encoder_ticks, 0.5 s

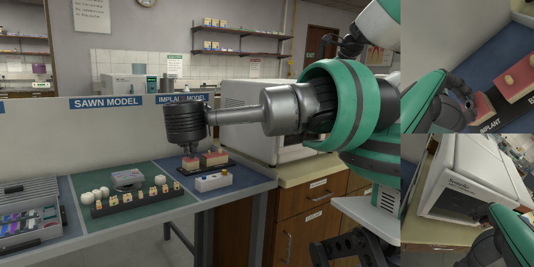R joints 118 35 -76 120 -97 101 -96, 392 -30 333, 0 0 -100, 100 0 0, 96, tips 15 -12 123, 21 106 124, 4 106 125, -13 107 122, -28 104 102. L joints 52 78 -52 100 56 -60 48, 526 443 75, -2 -1 -100, -93 -36 2, 13, tips 16 -32 124, 24 -58 125, 6 -61 125, -10 -40 61, -21 -40 55. Torso joints 278. Base. Camera -468 551 411, 96 -14 -24, -14 -99 2
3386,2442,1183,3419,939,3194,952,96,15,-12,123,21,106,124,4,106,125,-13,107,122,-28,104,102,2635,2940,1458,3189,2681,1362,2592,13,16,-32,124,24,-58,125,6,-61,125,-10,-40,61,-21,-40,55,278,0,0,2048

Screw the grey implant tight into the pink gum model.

3386,2441,1182,3418,938,3194,952,96,15,-12,123,21,106,124,4,106,125,-13,107,122,-28,104,102,2634,2908,1502,2981,3191,1406,1661,0,17,-50,117,22,-48,121,6,-51,121,-10,-41,57,-21,-41,53,278,0,0,2048
